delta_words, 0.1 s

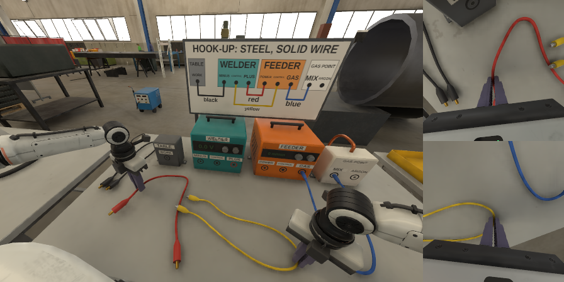R 252 510 141, 0 100 0, 75 0 -66, 5. L -292 482 369, 0 100 0, 88 0 -48, 7. Base. Head 26 35. Camera 528, 0 57 82, 100 0 0

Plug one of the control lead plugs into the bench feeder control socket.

R right 28 down 2 near 5 ccw 1 close 5 L down 14 tipaway 0 close 7 B500500500
